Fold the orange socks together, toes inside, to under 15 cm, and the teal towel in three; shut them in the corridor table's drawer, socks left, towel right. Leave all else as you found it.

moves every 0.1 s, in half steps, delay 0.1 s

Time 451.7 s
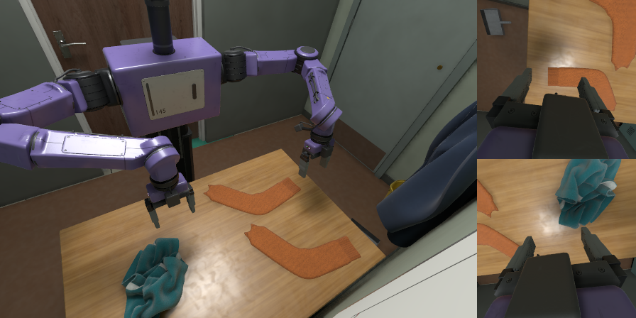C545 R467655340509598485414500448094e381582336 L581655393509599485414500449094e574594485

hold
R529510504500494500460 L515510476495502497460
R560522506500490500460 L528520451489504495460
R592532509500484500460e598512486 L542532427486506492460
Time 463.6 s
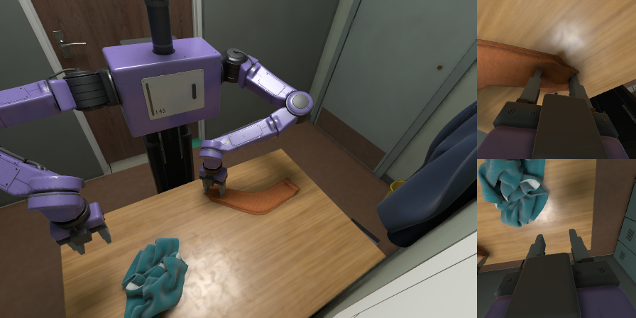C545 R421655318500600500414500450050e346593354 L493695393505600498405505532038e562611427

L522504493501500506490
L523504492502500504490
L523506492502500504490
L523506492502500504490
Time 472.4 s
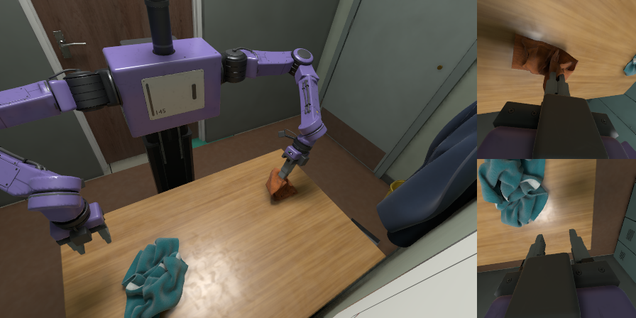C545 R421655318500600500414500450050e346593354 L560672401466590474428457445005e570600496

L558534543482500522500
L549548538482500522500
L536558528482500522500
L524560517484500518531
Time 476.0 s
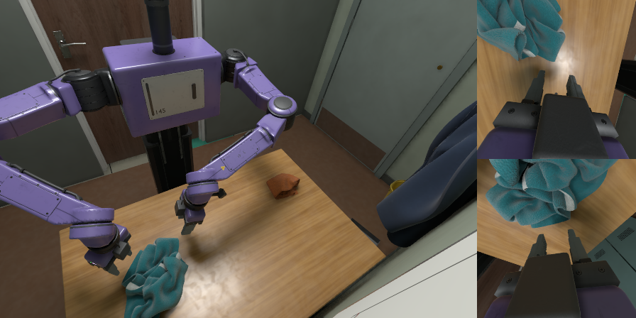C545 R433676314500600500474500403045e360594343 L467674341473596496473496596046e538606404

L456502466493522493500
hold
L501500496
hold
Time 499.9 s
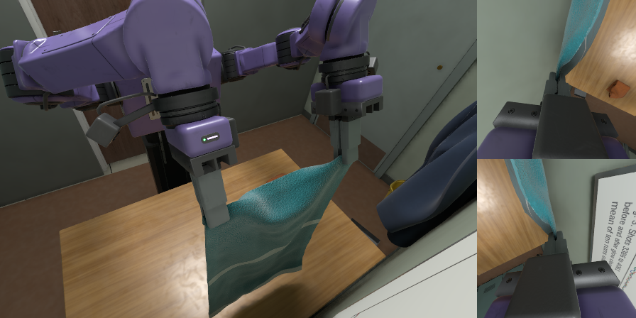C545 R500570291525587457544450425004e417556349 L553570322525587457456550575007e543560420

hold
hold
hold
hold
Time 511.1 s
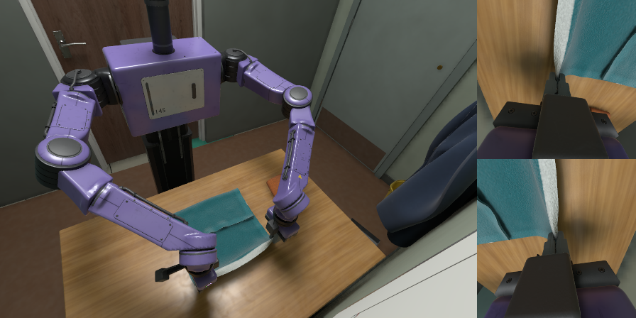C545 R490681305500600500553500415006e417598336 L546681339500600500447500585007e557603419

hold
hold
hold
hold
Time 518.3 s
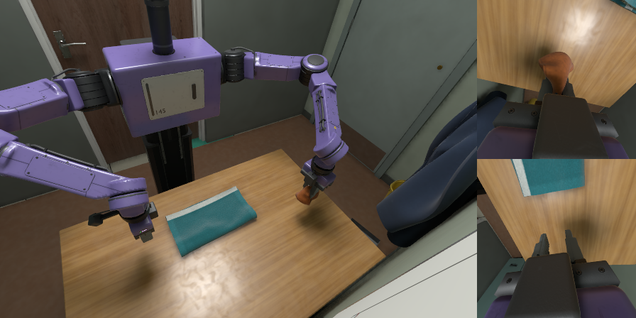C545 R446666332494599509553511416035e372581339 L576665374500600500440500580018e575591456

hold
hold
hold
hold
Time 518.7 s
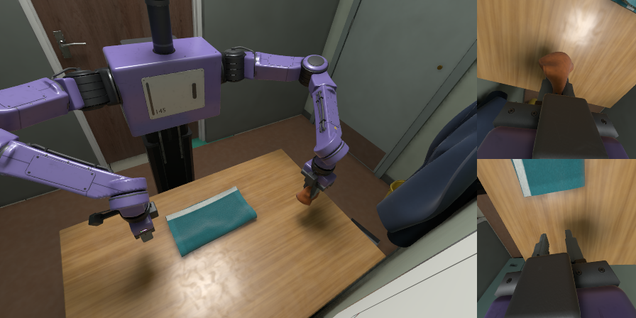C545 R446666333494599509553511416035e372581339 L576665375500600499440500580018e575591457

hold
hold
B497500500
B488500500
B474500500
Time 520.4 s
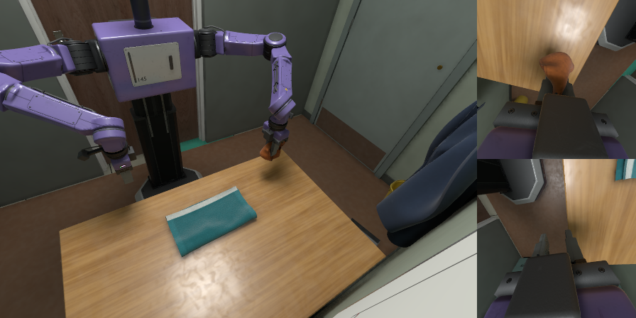C545 R416665384495599509553510416035e342581390 L546665426500600499439501579018e545591507

hold
hold
hold
hold
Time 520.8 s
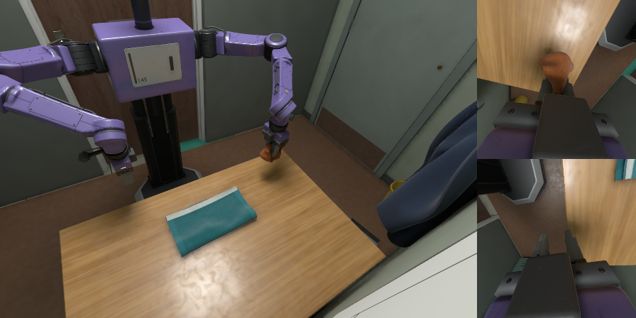C545 R417666382494599509553511416035e342581389 L547666424500600500439500579018e545591507

hold
hold
hold
hold
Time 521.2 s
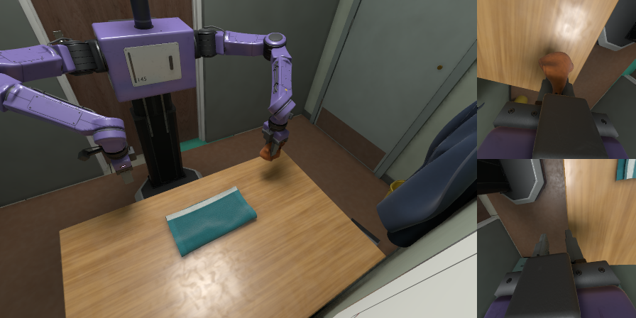C545 R417666383494599509553511416035e342581389 L547666425500600500439500579018e545591507

hold
R516514519497500498540
R536532536493500495540
R553548553489502495540
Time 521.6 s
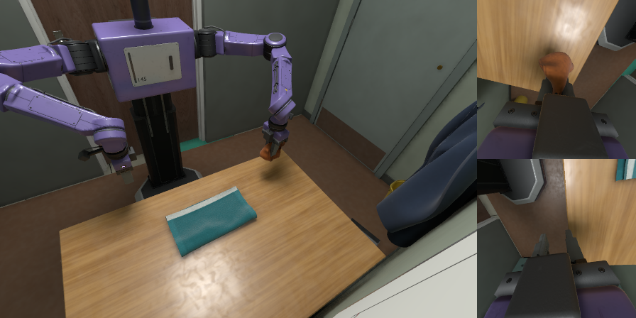C545 R418667384495600508553509416064e345581388 L546665425500600500439500579018e545591507

R562556561486502492519e566510480
R566560569487502491500e576516480
R569560572485502490500e584520482
R568560570485502490500e594522486
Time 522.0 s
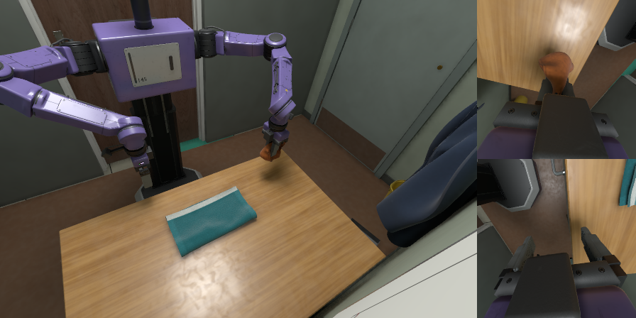C545 R430678396499600500552500415094e359583385 L547666425500600500439500579018e545591507

R569560569485502490500e603526493
R571560570487502491500e610530500
R571560570487502491500e610538507
R568560570485500490500e609546516
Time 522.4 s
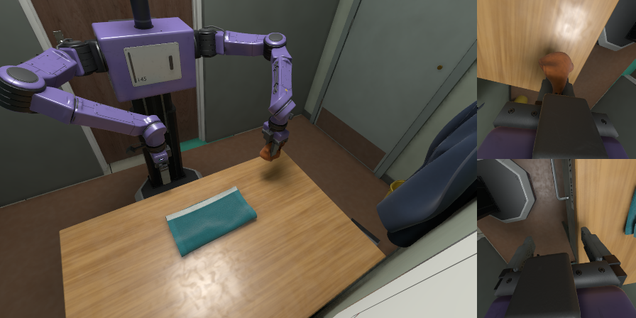C545 R442689408504599491551490414094e379588384 L547666425500600500439500579018e545591507

R567558568485500490500e606546524
R562552561487502491500e595546529
R552544552490502493500e577542530 Le500502500
R533528533
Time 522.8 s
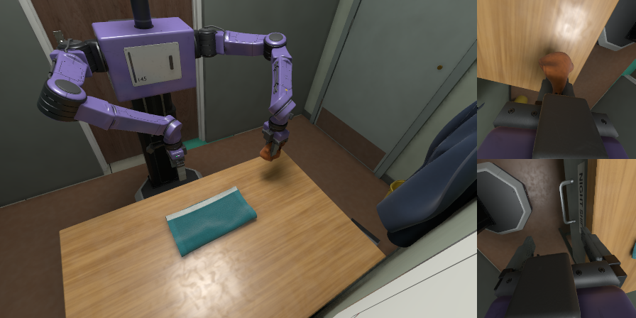C545 R454699420509598482549480415094e397597389 L547666425500600500439500579018e545591507

R514512515498500496500
R503502502
hold
hold
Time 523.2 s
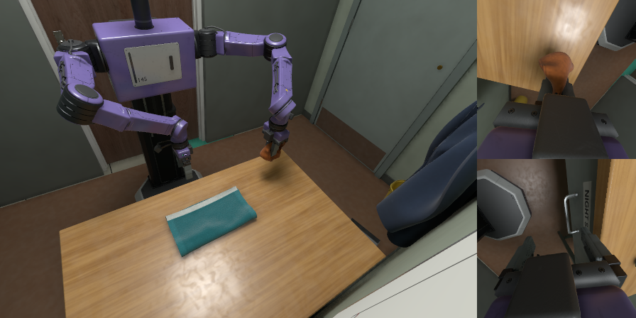C545 R457702423511597481549478416094e400599390 L547666425500600500439500579018e545591507

hold
R501522496
R504546491
R506568487
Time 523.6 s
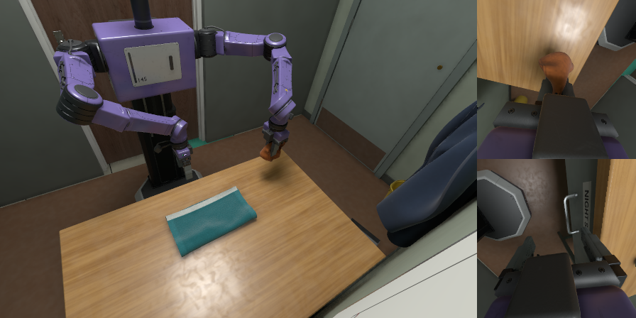C545 R457704423511597481549478416094e400601391 L547666425500600500439500579018e545591507

R508574486e507556510
R508574486
R506572487
R505564489
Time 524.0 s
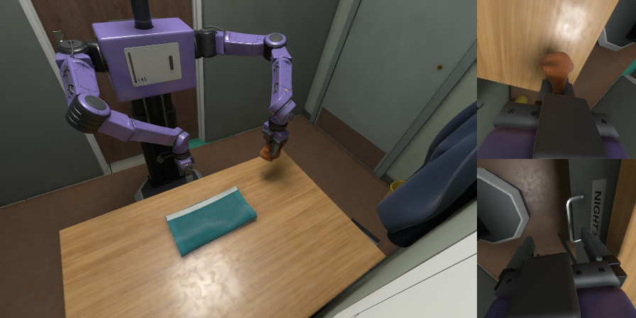C545 R459718420511598481549478416094e402611393 L547666425500600500439500579018e545591507

R505556489
R504550491e505536513
R503546495e501538513
R491532513
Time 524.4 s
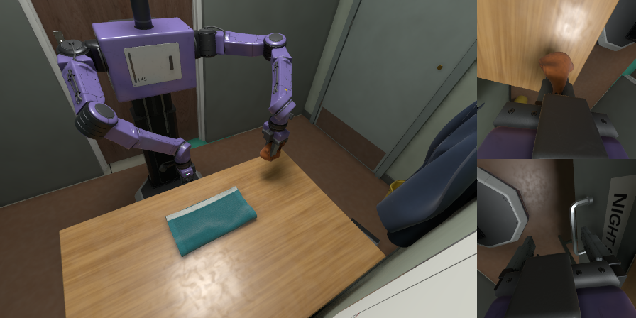C545 R460728419511597481549478416094e403618396 L547666425500600500439500579018e545591507

R479514537502500501500
R469502554504500501500
R458502576e496510502
R449500592510500500500e492516501
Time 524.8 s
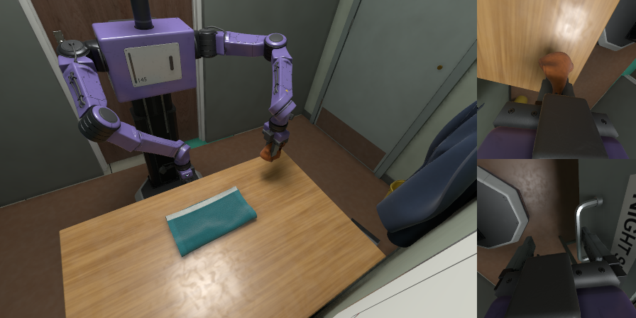C545 R457731423511598481549478416094e403619396 L547666424500600500439500579018e545591507

R442500606514500500500e489520502
R436500614517500500500e489522502
R436500617520500500500e489526505
R435500618520500500500e490532507
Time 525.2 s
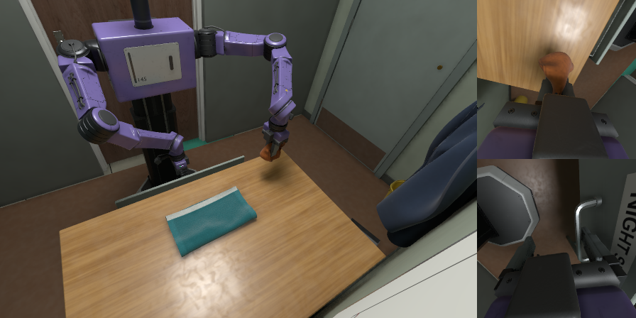C545 R448730440512598486549482415094e402623397 L547666425500600500439500579018e545591507

R435500618519498501500e492536511
R435500618519498501500e491540516
R435500616519498501500
R439498609517500500500
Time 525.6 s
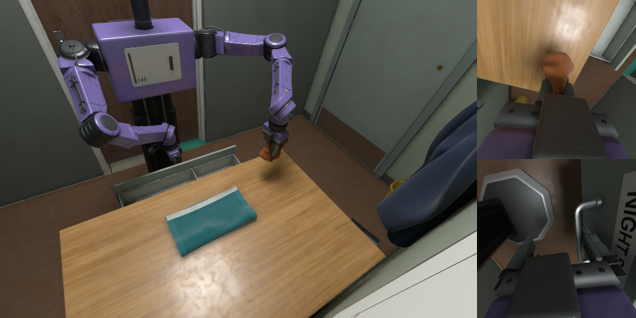C545 R437730459514599495550489414094e400629399 L547666424500600500439500579018e545591507

R446498597517500500500
R462500567
hold
hold
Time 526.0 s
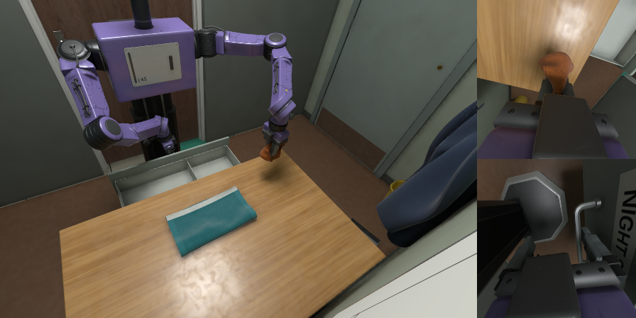C545 R430729472515599502550494413094e400634402 L547666425500600500439500579018e545591507

hold
R494470505509500504500
R490436500514498508500e488454465
R492400497522498513500e484424450
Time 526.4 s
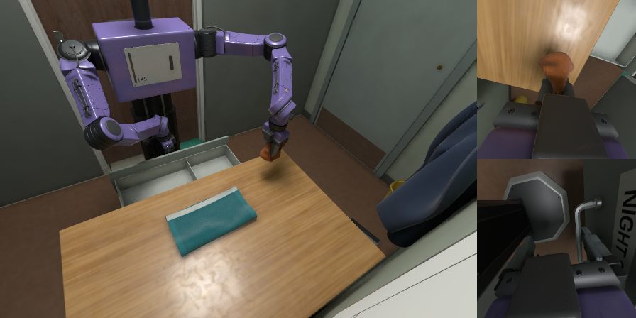C545 R429727473513599505550498414094e399630399 L547666425500600500439500579018e545591507

R495386494527496517500e481408447
R499378492532498520500e474398450
R499380484534500522500e465396456
R495396455525510520500e443406459
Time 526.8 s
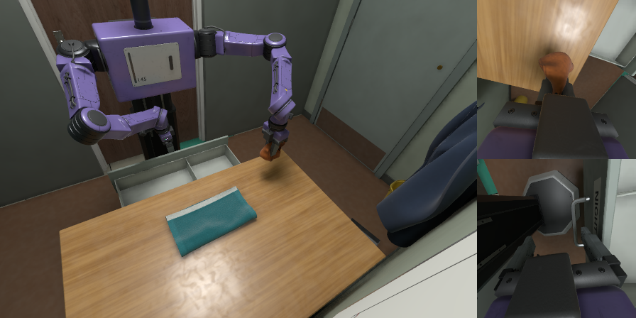C545 R428706471502598522551518416094e395613390 L547666425500600500439500579018e545591507

R491418423513518519500e426410462
R487440397502526518500e413422467
R486452385496530517500e413430480 Le500498500
R484458381491530516500e412440486
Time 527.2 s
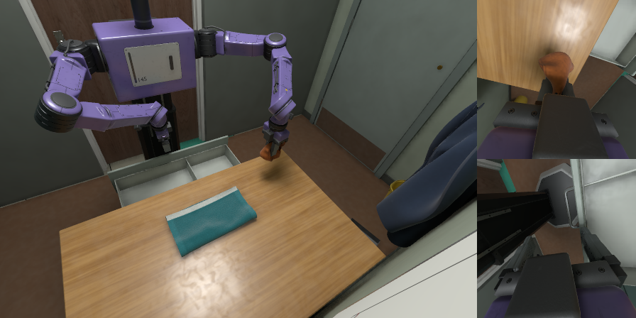C545 R426692457495595530537530412094e380598384 L547665425500600500439500579018e545591507

R484458378490530515500
R484460378490530515500 L498500503
R484460378490532515461 L492500504
R484460378488534513500e433458508 L479502509500502500500
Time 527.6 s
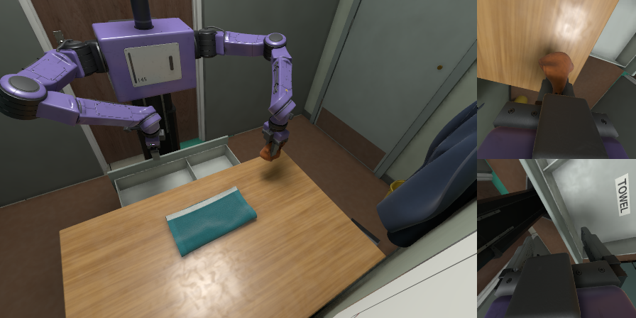C545 R424684435492596526517527405093e365588384 L546666425500600500439500579018e545591507

R484462378485536511500e436466511 L464506516
R485464376483540507500 L442510530500504500500
R485466379482544504500 L422514540500506500500
R485470386480544500500 L404516549500508500500
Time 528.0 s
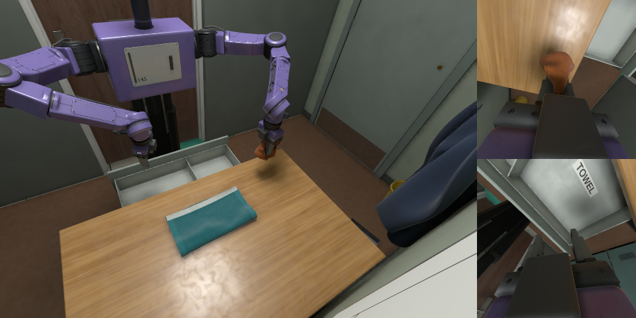C545 R421677413492598519492519402055e353582386 L539667429500600500441500581018e546591511

R487474397480544498500e452486515 L394518552500510500500e500506524
R487478405478542497500e460492515 L388518553502510501500e504508518
R489480409479540495500e464494513 L390520554502510501500
R489482419481536496500e472492512 L401518550502508501500
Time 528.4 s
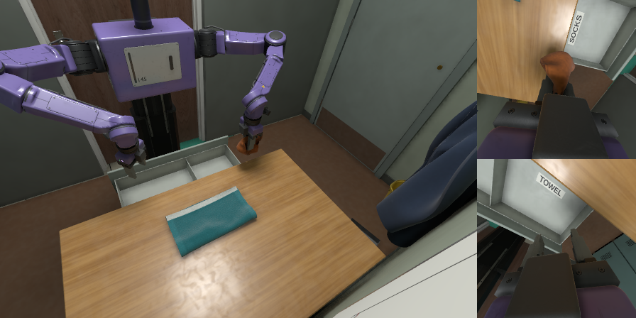C545 R419673394497600508466507406055e345580389 L519670438500600500446501584018e546592514

R491486430485530497500 L417516541500508500500
R494490457490518497500 L447508526
L476504513
hold
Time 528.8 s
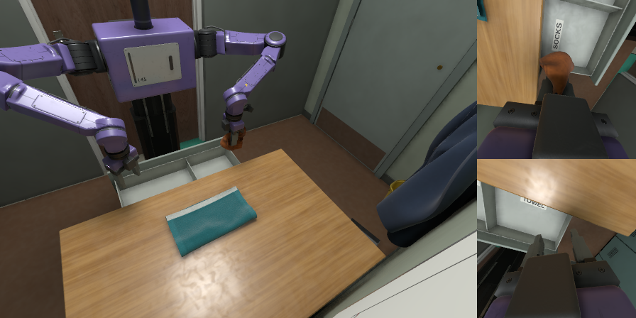C545 R417670382500600500450500413055e342579390 L506673445501600500450501586018e546592514

hold
hold
hold
L479518505
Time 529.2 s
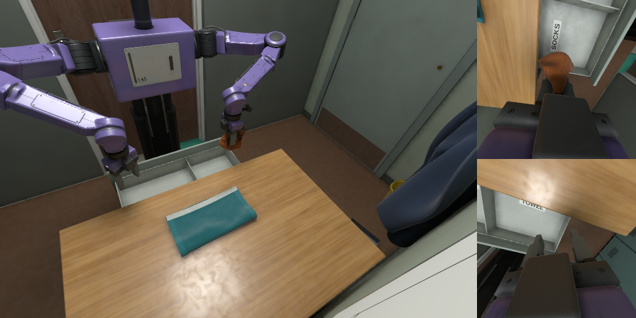C545 R417670382500600500450500413055e342579390 L505673445500600500450500586018e546592514

L459540510
L440564516
L434576517
L436590518e490546449
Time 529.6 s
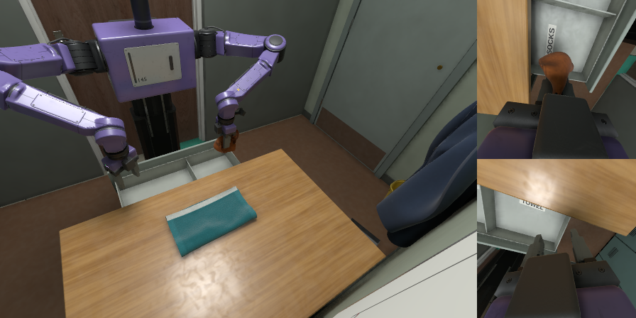C545 R417670382500600500451500413055e342579390 L496683447501600500449500586018e545595507

L446598518e489556453
L462604515e488560462
L476608513e486556465
L487612511e484558471
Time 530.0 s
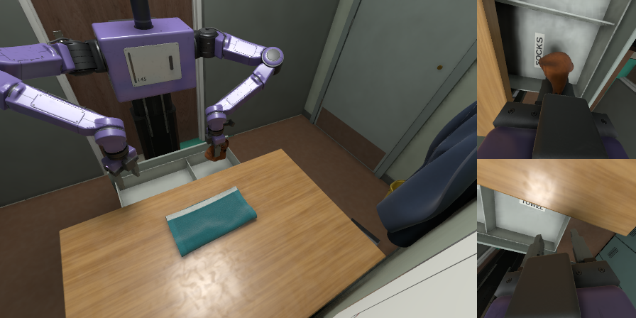C545 R417670382500600500451500413055e342579390 L488702450500600500450500586018e543606498

L493612507e482562477
L497602505
L499588504
L499572504
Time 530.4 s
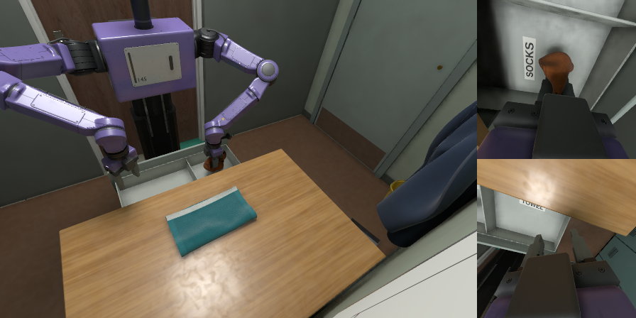C545 R417670382500600500451500413055e342579390 L487721451500600500450500586018e539616493

L500562503
L500558500e485536494
L500554500500500500540
L500534500500500500540
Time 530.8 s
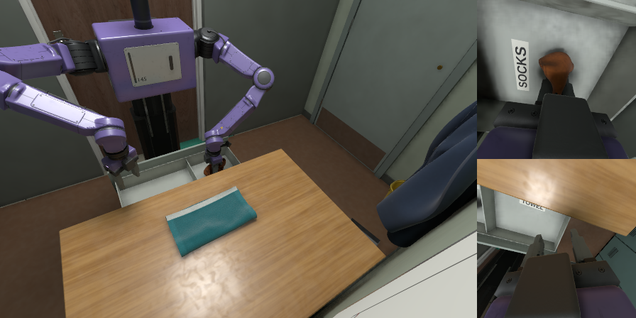C545 R417670382500600500451500413055e342579390 L487733452500600500450500586022e536623491

L500512500500500500540
L502498501500500500540
L500494500500500500532
L501494498
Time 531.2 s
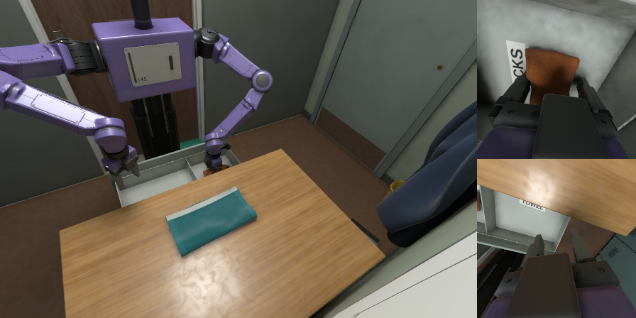C545 R417670382500600500451500413055e342579390 L487734452500600500450500586094e536623491

L501494498
hold
hold
hold
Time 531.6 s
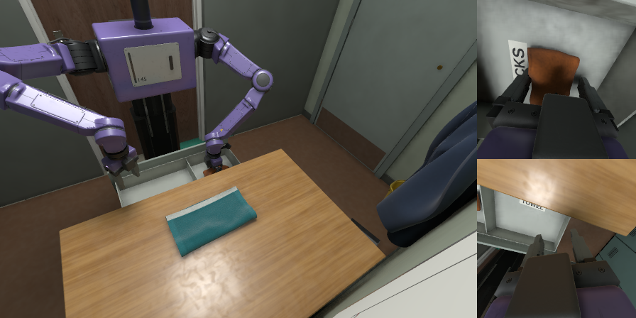C545 R417670382500600500451500413055e342579390 L487733452500600500450500586094e536623491

hold
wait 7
L499466502
L500432500500500500481
L501400498500496500500e527448524
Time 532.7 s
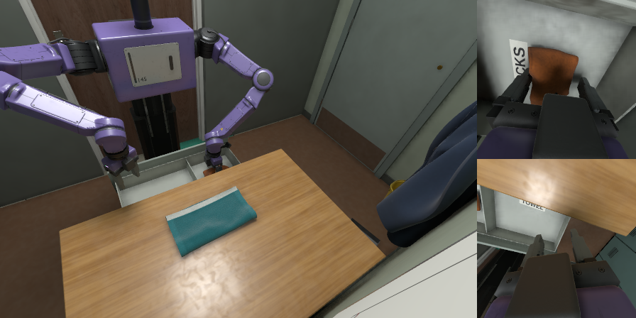C545 R417670382500600500451500413055e342579390 L487728452500600500450500586075e538620492

L503386495500488500500
L507378490500474500500
L510376483500462500500e522436528
R504500498500502500500 L512378477502452501500
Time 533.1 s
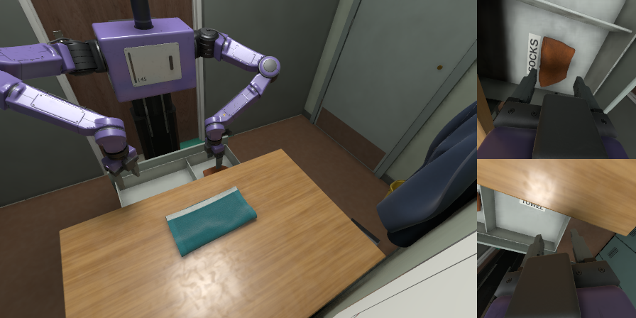C545 R417670382500600500451500413055e342579390 L488706450500600499438501579075e543608497

R509502494500504500520 L516382467502446501500
R522504486501508498500 L523392450502440501500
R536506474502512497500 L530406433500438503500e499452494
R555508461504516498500 L537430411501436506500e495466479
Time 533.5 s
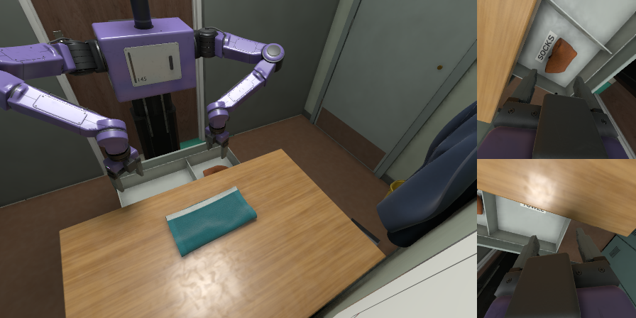C545 R421671380501600500447501415075e346578389 L492686442499600499414500551075e544597499

R569510451505520496500e566510480 L542454397501438506500e488480462
R578512445503524495500e573516481 L544474386503442507500e483490448
R583514442505526493500e575520485 L546486383500446507500e479500443
R585512440505526493500e578522487 L545492382500448507500e471504440
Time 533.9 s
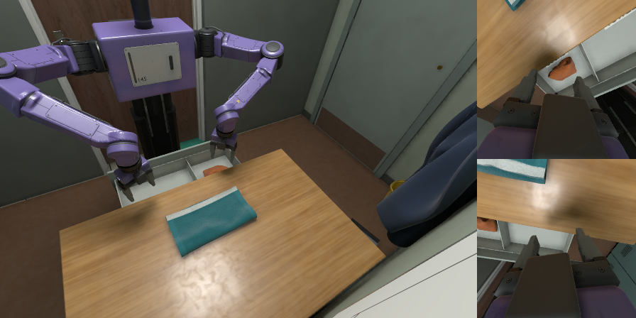C545 R434673371503600503435505424075e359580385 L500679422495600500401495516075e541595490

R585512440505526493500e580526491 L545496385498448506500e471508437
R585512440505526493500e580530495 L546496383498448506500e465512436
R585512440503526495500e580532501 L546496383498448506500e462516433
R585512440502526494500e585540504 L545496382498448506500e448518428
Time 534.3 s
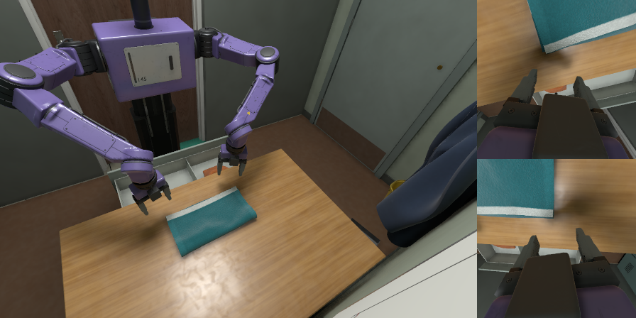C545 R450675360507600506424509436075e375586384 L508679400491600497402491482075e534597478

R583512442502526494500e586546510 L544496384498450506500e441524428
R574510447502524494500 L540496396498454506500
R561508455503520495500 L534498414498462506500
R539504473 L522500449499476502500
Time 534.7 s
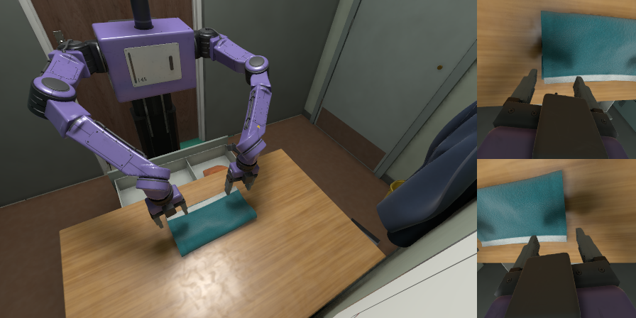C545 R464677350511599507415513448075e390594386 L515678380487599494412486454075e523601465

R518502488500506497500 L511500478
hold
L502500501498500499500
hold
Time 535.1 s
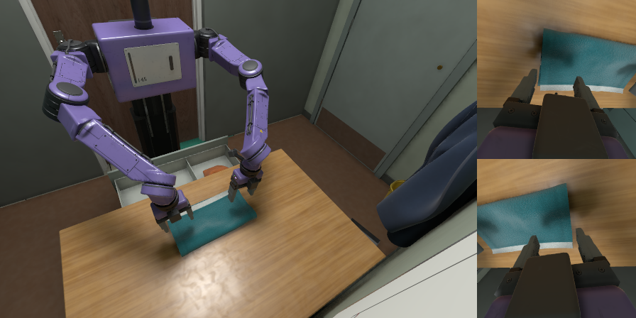C545 R466678348512599507414514451075e393596387 L517678378488599493414486450075e520602463

R498500499 L500502500
hold
R498510499 L500510500
R500530500 L500530500
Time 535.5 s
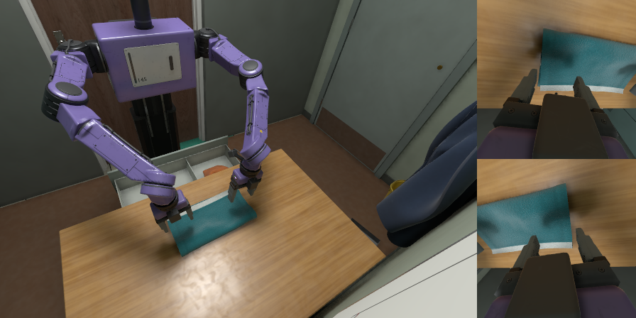C545 R466678348512599507414514451075e393596387 L517678378488599493414486450075e520602463

R501550498 L500550500
R501560498 L500560500
R501562498 L501562498
R501560498 L500560500
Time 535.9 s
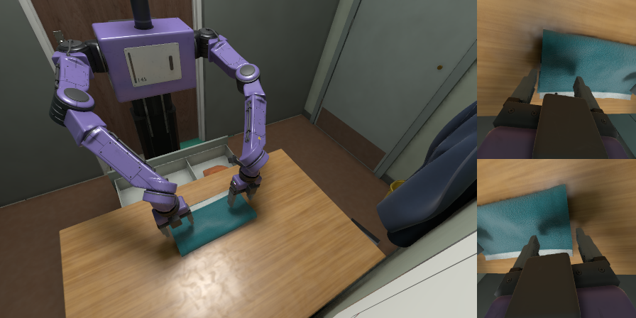C545 R466688348512599507414514451075e396602389 L517688378488599494414486450075e517608461

R502546501500500500485 L497546498497502500485
R507526505501502498500 L492526494
R513508506502504497474 L487510494496504502490
R516502509502506497500 L486504492498506503490
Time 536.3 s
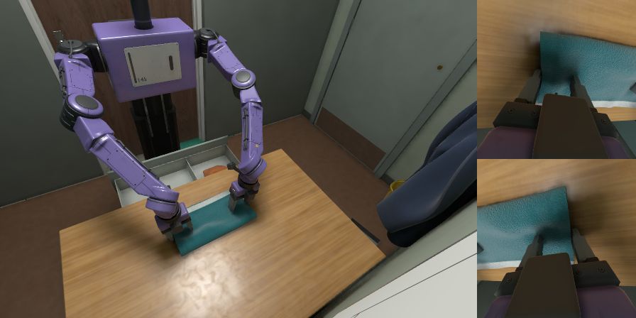C545 R467694349513599508414515451045e398607390 L516694377487599492414485452063e514611460

R514504508502506497490 L486506492498506503490
R516504509502506497490 L484504488498506503490
R514504508502506497490 L485504490498506503490
R515504506504506498490 L485504490497506505490
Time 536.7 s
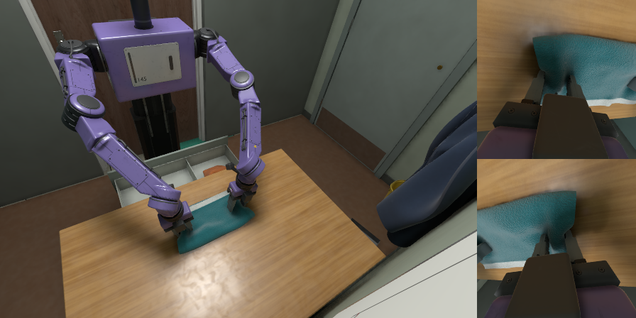C545 R470694350516598508412518455025e399607391 L513694375485598491412483455043e513612459

R514504508504506498490 L484504491497504505490
R516504509504504498490 L486504492498504503490
R514506508502504497491 L489504492499504502490
R509506504501502498491 L493504495499504502490
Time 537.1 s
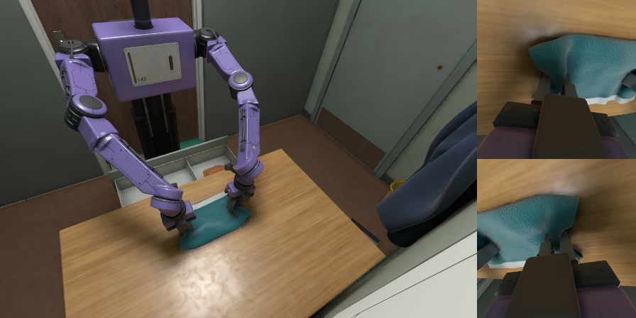C545 R472694351518598510411520458015e400607391 L511694374482598490412480458024e512613458

R504492505500500500493 L494492501501500498490e510498507
R499468509497496505493e484472488 L495470507503496495490
R495440514494492508493 L492440511506492492491
R490412517492490511500 L490412517508490489492
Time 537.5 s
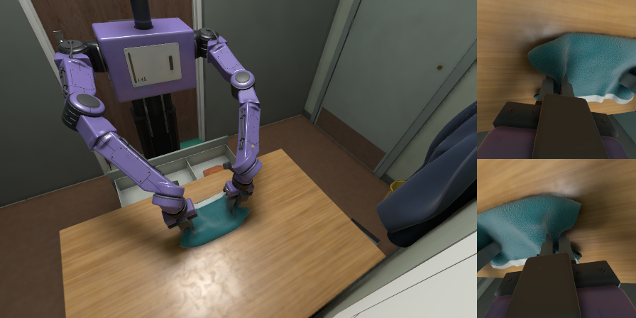C545 R473689353515599508412517456013e398603390 L510689374485598491412482456016e515609460

R488404521492490511500 L488404521508490489492
R487412518495492511500 L489412519508490489492
R491438513496494509500 L494438513507492493500
R497468505 L498468506505496496500
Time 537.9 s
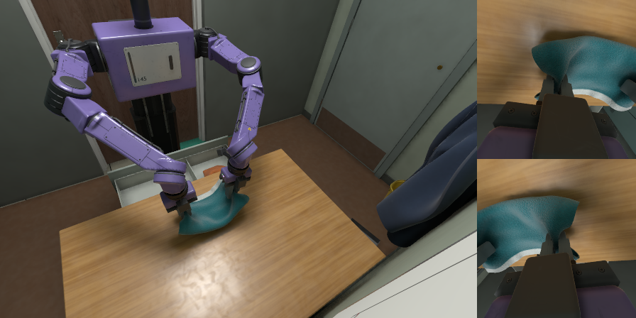C545 R471673356509600504413510451013e395590389 L508673378492600495414490451015e519597461

R499490502
R500500500500498500500
hold
hold
